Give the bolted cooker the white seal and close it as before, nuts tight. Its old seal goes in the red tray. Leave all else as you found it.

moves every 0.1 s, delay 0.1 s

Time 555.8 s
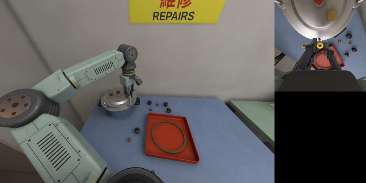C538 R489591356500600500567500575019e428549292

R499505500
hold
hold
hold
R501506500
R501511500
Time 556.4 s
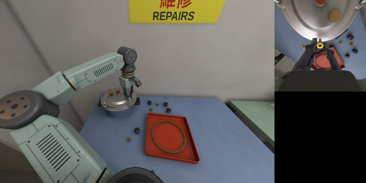C538 R488593356500600500566500575019e428550291

R500512500
R500508500
hold
R500501500
hold
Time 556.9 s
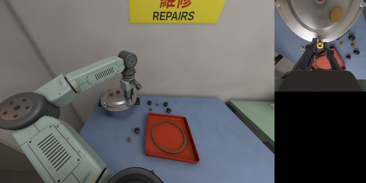C538 R488597356500600500566500575019e427552292

hold
R500507500
R500513500
R500514500
R500508500
R500504500
hold
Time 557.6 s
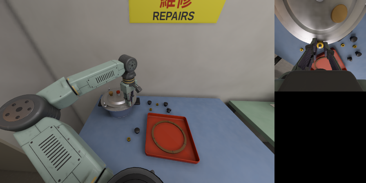C538 R488602356500600500566500575019e426554292

hold
R500501500499500500510
R500501500499500500509
hold
hold
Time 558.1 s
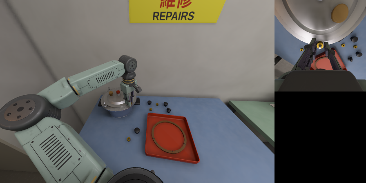C538 R488602356500600500566501575028e426554292

R500494500
R500485500
R504478500500500500518
R511477502
R523480505500496500500e517482513
